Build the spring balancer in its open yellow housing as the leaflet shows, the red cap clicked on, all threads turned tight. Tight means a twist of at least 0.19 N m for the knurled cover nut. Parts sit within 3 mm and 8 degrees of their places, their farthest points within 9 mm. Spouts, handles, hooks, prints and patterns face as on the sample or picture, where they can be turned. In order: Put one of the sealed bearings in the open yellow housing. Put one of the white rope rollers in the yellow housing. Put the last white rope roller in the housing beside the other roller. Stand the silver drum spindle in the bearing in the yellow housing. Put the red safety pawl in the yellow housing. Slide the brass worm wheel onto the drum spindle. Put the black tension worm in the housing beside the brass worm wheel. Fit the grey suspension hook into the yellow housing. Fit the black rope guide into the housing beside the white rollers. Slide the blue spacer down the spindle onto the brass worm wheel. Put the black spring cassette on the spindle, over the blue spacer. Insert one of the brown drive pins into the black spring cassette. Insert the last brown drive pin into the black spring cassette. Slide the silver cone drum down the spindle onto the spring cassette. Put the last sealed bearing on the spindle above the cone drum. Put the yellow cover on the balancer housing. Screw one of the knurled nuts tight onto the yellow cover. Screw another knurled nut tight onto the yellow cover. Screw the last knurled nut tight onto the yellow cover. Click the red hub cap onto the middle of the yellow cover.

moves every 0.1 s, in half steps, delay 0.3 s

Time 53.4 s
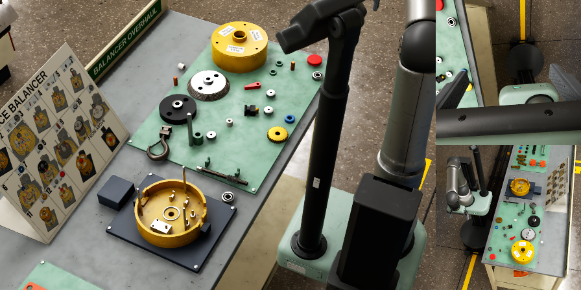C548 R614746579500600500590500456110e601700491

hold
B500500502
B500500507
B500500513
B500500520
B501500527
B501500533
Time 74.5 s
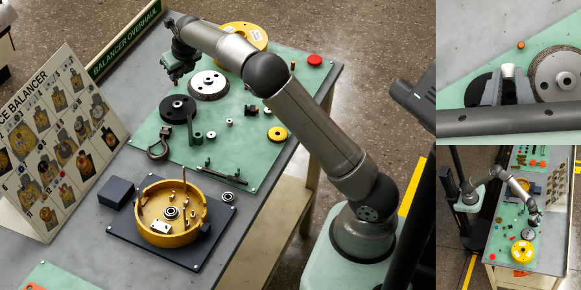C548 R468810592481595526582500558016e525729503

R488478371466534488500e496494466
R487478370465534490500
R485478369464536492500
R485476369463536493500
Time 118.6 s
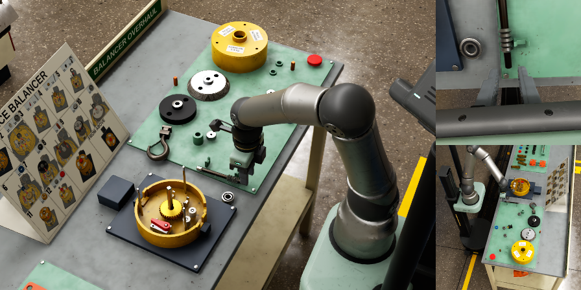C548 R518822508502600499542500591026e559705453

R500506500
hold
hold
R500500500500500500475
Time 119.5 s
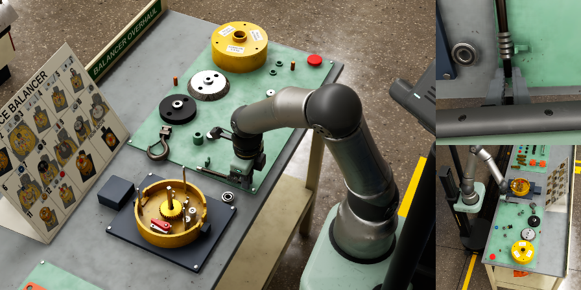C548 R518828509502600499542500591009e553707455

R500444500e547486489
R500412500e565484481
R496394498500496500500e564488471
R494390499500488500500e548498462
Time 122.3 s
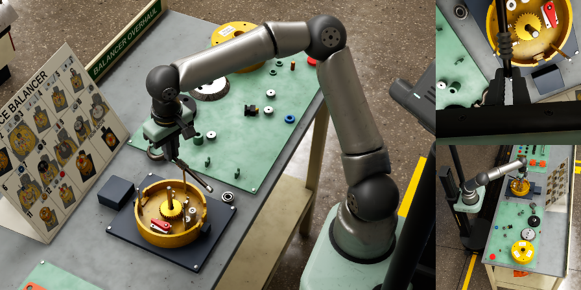C548 R470787497500600500430500428009e558720525

R496592498
R502574501
R503546499
R501520498
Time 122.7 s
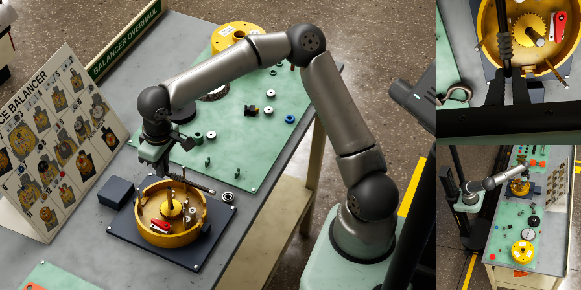C548 R465803496499600500454500411009e549730531

R500506500
hold
hold
R500508500
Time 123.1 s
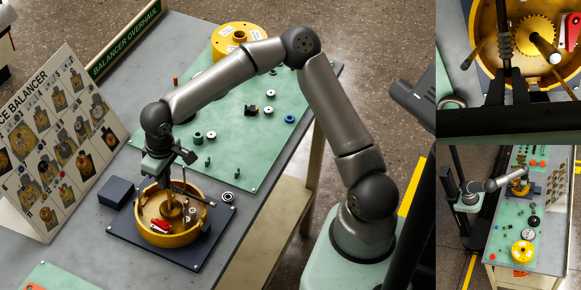C548 R466812496499600500454499411009e546734533

R502518501
R502520501499500497500
R500518500
R498516499
R500516500
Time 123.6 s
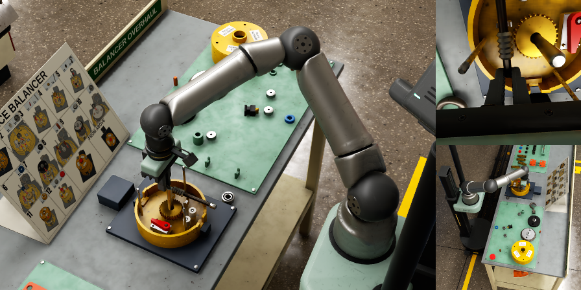C548 R466814496499600500453500411009e546735534

R502516501
R500514500
hold
R500502500
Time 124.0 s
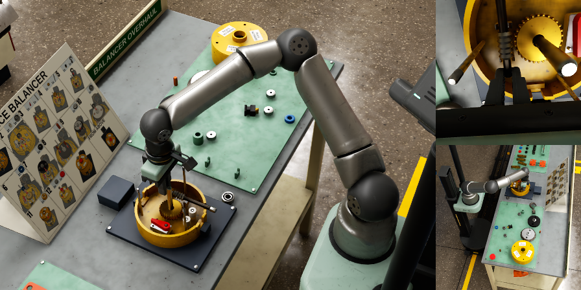C548 R466818496500600500453500411009e544736535

hold
hold
R500500500500500500510
R500500500500500500507
hold
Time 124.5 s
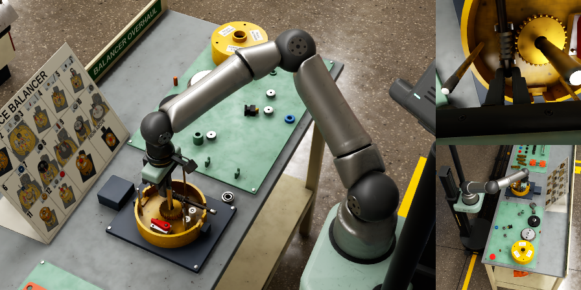C548 R466820496500600500454500411009e544737535

hold
R500492500
R500476500
R495456504502504501500
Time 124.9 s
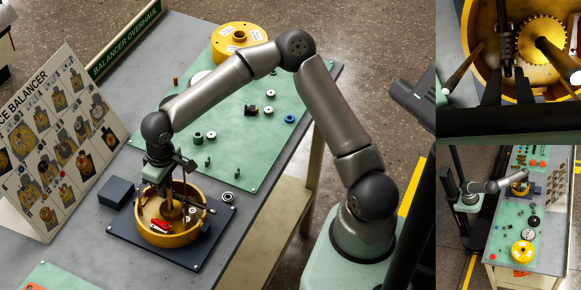C548 R466820496500600500454500411016e544737535

R488438509502510501500e510474482
R479444518500518500500e503478481
R471468528500528500500
R472494548500540500500
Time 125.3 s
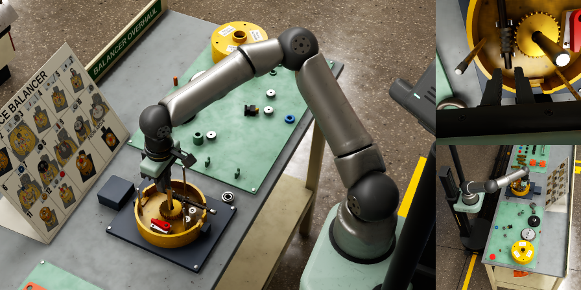C548 R465813497500600500452500413016e545735534

R480510574502552501500
R490518595502564501500
R496522607502572501500
R501526615502574501500
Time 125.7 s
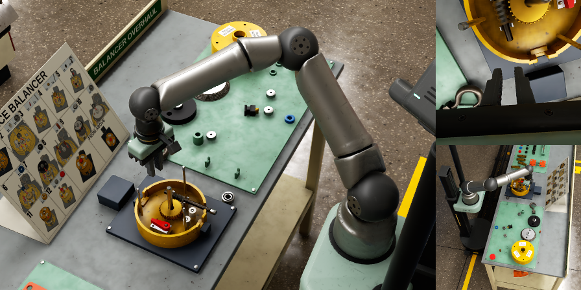C548 R459807505500600500431500428016e545733531

R506526615502576501500
R505526608504572502500e508508511
R506524599504566502500e502508508
R505518578502552501500e500510509
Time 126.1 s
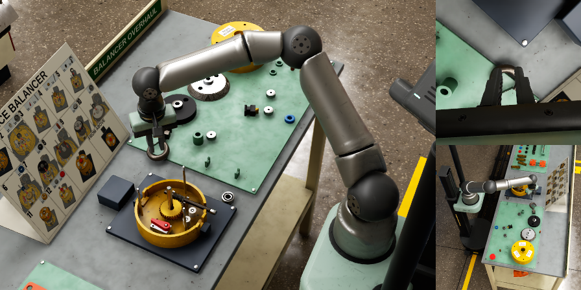C548 R459812529500600501403500474016e547735535

R504512555501536498500
R503506529501520498500
R501502510
R501500503
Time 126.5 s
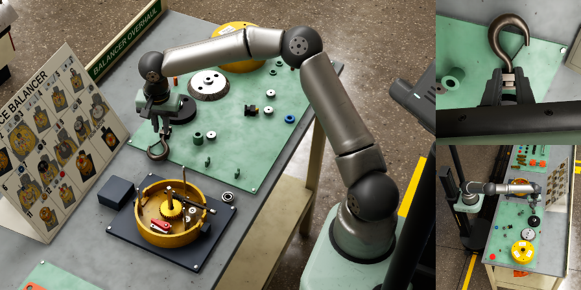C548 R461817549500600503402500520016e548737538

hold
hold
R500500500500500500526
hold
hold
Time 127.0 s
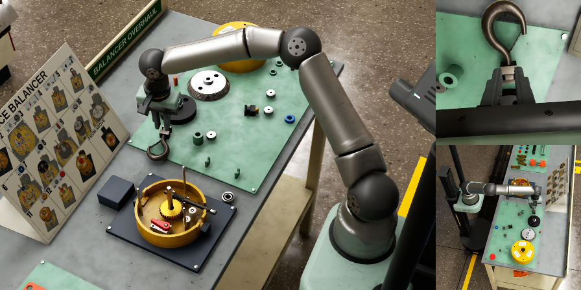C548 R461818551501600503403500525016e548738538

hold
R500506500
R500520500
R500534500
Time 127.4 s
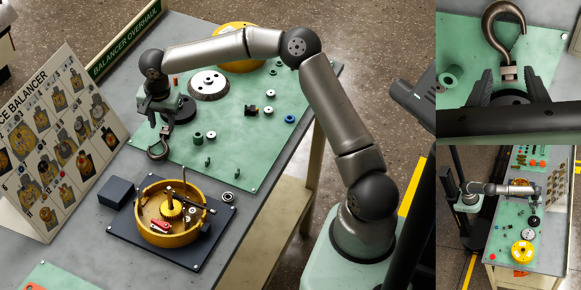C548 R461818551501600503403500525042e548738538

R502544501
R502540501e499524518
R500530500e502522517
R500518500e502516513
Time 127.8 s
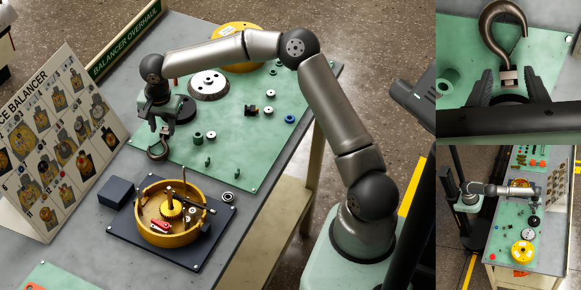C548 R461823551501600503403500525042e547740539

hold
hold
hold
R500500500500500500460
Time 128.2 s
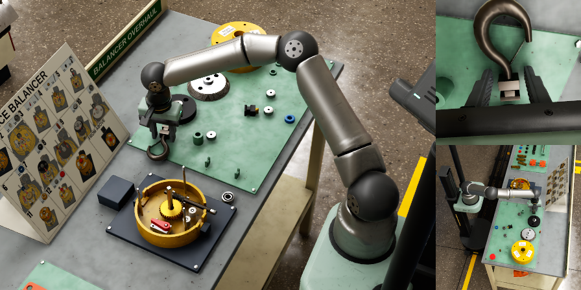C548 R461829551501600503403500525042e547744542

R500500500500500500460
R500500500500500500470
hold
R500494496500504500500
R498482487500512500500
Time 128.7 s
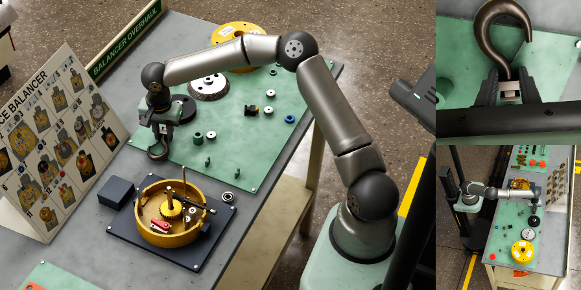C548 R461829551501600503403500525027e547744543

R492470468499528502500
R486462447499546502500
R483462431500560500500e483474468
R479466421498570499500e479478468
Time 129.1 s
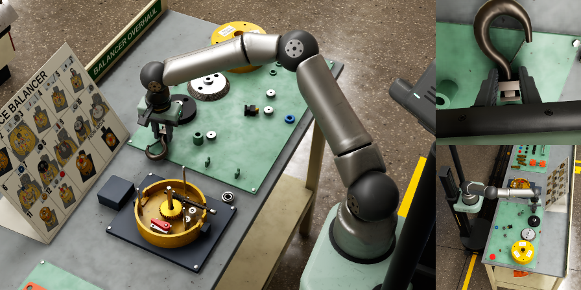C548 R461826550501600503405500532027e547743542

R480470416498576499500e478480465
R481470414500578500500e479486468
R478472415499578502500e480488471
R478474415499578502500e477492471
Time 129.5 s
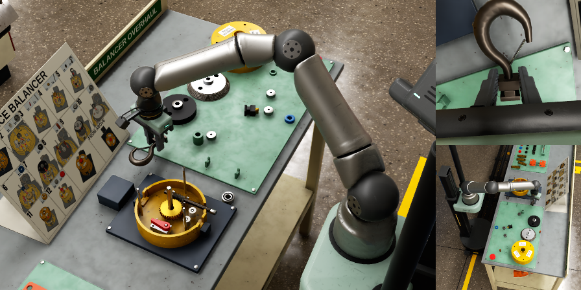C548 R456819534502600502431500572027e544738535

R480476416500576500500e475492471
R480478416497576501500e474496472
R478482420499574502500e476496469
R480490428499566502500e475502475
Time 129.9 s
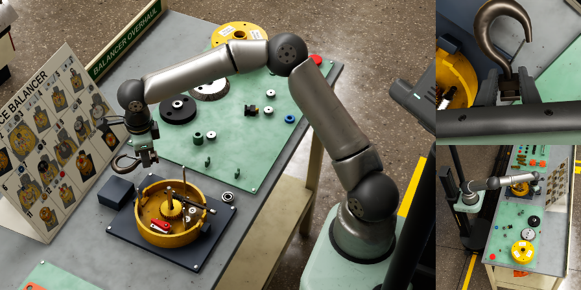C548 R452813515502600501483499599027e539735528

R486498442499552502500e480504482
R492508464500534500500
R496510482500518500500
hold
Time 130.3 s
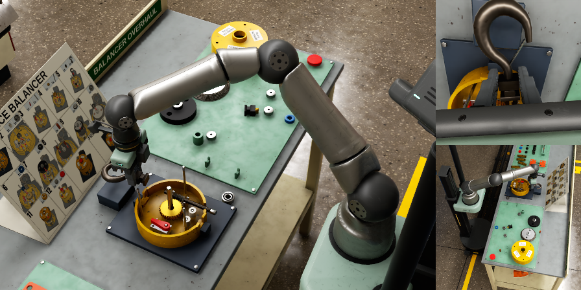C548 R447810498502600499534500594027e533734522

R500500500
hold
hold
R501512498
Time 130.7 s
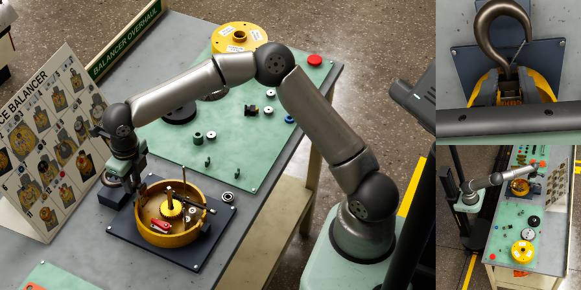C548 R446811495502600499546500589027e531735519

R501522498e495514513
R500524500e493520517
R499520502e494518515
R500520500
R500520500
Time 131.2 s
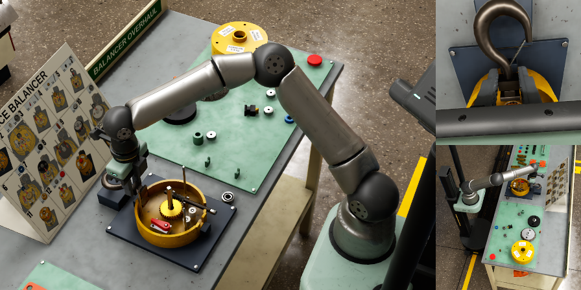C548 R446814494502600499545500589027e530736521

R500520500500502500500
R500516500
R500508500
hold
